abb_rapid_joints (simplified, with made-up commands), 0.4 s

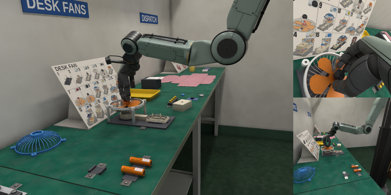R joints 4 15 87 -27 -76 47, 650 -121 911, -1 0 -100, 63 -77 0, 31, tips 20 31 149, 30 81 150, 9 81 150, -13 49 80. Torso joints 782. Base. Camera 180 750 1156, 38 -89 -25, -92 -38 -6
MoveAbsJ [4.5,14.5,86.6,-26.8,-75.6,46.9], v10, fine, tool0;
g_MoveTo 30.8;
Set_thumb [19.6,31.1,148.8];
Set_index [30.4,80.9,149.7];
Set_middle [8.5,81.1,150.1];
Set_ring [-13.3,48.6,79.6];
Set_torso [782.1];
Set_base [0.0,0.0,0.0];

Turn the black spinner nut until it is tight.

MoveAbsJ [11.4,11.6,90.5,-7.6,-66.0,12.4], v200, fine, tool0;
Set_thumb [19.9,30.6,148.9];
Set_index [30.4,81.0,149.7];
Set_middle [8.6,81.2,150.1];
Set_ring [-13.3,47.9,78.9];
